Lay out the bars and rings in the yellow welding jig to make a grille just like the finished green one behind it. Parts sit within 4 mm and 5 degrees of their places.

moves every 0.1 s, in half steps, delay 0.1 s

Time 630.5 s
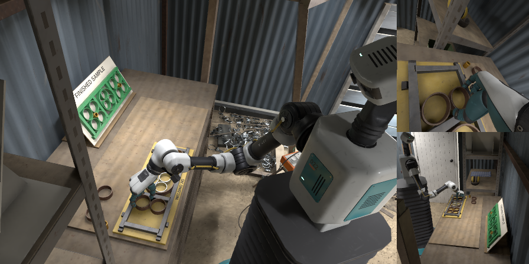C541 R467727404499600499417499445035t515513624i515582626m506545563r490542556l478541551e562700436

hold
Rt500509499i500491499
Rt501500500i500499500
R501494499t500498500i500502500
Rt500496500i501504500
R501496499i500503500
hold
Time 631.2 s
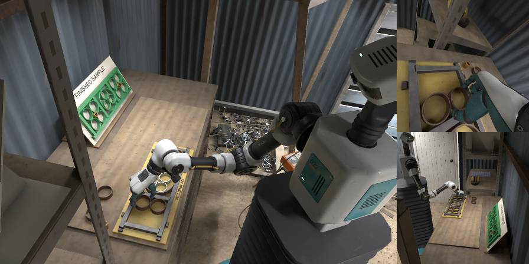C541 R467727404499600499417499445039t516511624i515584626m506545563r490542556l478541551e562699436

hold
R501496499t499497500
R501486499
R497474500500502500500t499497500
R484472504500510500500m500499504r500500503l500499502
R464480509500520500500t500497500i500502500m500499506r500499504l500498505
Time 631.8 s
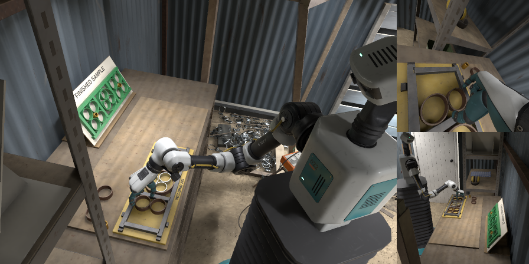C541 R466723405499600499415499447043t515507624i515586626m506545563r490542556l478541552e560699436

R437488515500530500500t500498500m500500506r500498508
R414494523500536500500m500500506
R397496528500540500500m500500505l501500502
R393496529501540501500m500499504r500500502
R400496528501538501500m500500503r500500502l500500502
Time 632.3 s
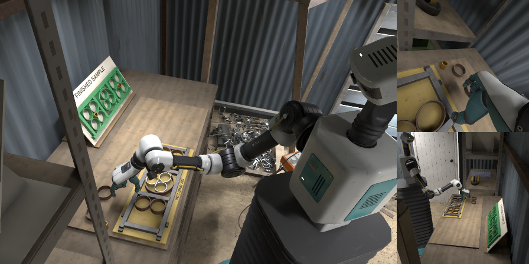C541 R448722410500600499404500471045t515505624i515588626m506544572r490540564l479539557e549696429

R413496524500534503500l500500502
R431498521500526503500
R449502515503518503500
R470506509503510503500l500500501
R486506502501504501500
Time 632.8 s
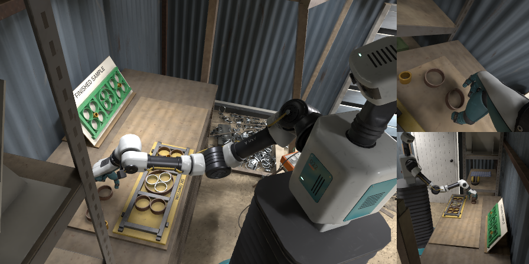C541 R429723415499600499400499493045t515505624i515588626m506544574r490540566l479539559e534687420

R497504500
hold
hold
hold
R504500499
R504506499
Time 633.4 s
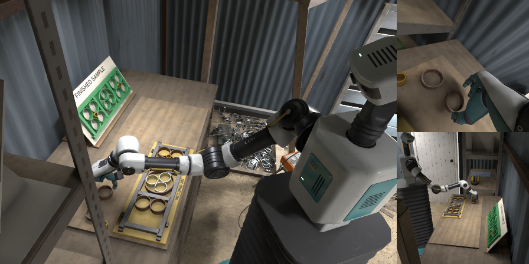C541 R428724416499600500400499494045t515505624i515588626m506544574r490540566l478539560e532686419

R504516499501500501500
R501524499
R501524499
R501516499
R504508499t500512500i500489500
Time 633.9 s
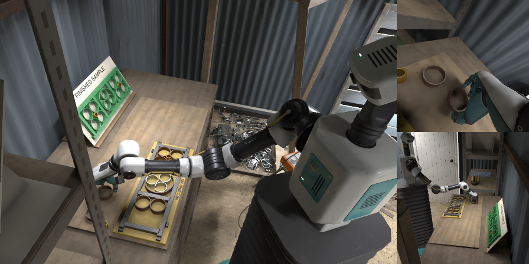C541 R428730416498600500400498494045t515505624i515588626m506544574r490540566l478539560e533687418

R504502499
Rt500501500i500498500
Rt501503500i501498500m500500499r500500499l501500499
Rt501510499i501491499m500500497r500500497l501500497
Rt501517498i501484498
Rm500500497r500500497
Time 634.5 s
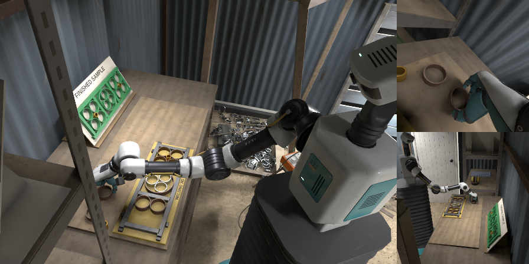C541 R428731416498600500400498494037t515511624i515582626m506544573r490540565l479539559e533687418

R503494497t501519498i501482498m500500497r500500497l500500498
R512482492500496500500m500500497l500500498
R520468484500488500500m500500497r500500497l500501498
R541450470500478500500m500500497r500500497l501501498
R558440456500470500500
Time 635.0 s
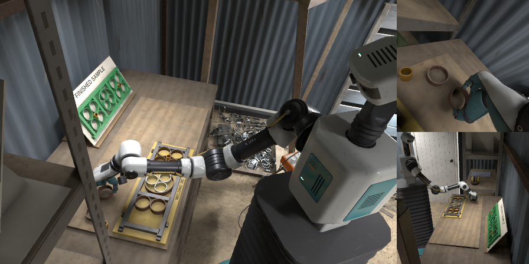C541 R430727414498600500401498489035t515513625i515582625m506544568r491540560l479540555e534688419

R577446444500466500500i502481497m500500497r500501497l500501498
R587462435500466500500
R593482432499466499500m500500497r499501498l500500498
R591492431499464499500i502482498m500501498r499501499l500501498
R581496440500468497500
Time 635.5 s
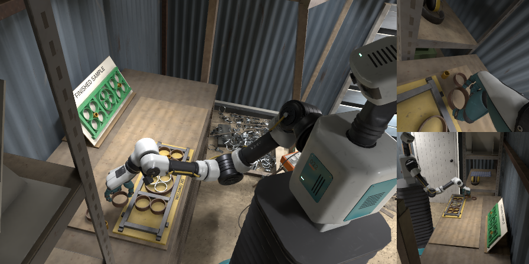C541 R449719400498600500407498462035t515512625i515581625m506544564r490541557l479541552e546695420

R571498444499472499500
R555502456499480499500r500502499
R543506467499486499500
R526508481
R514506489500496500500
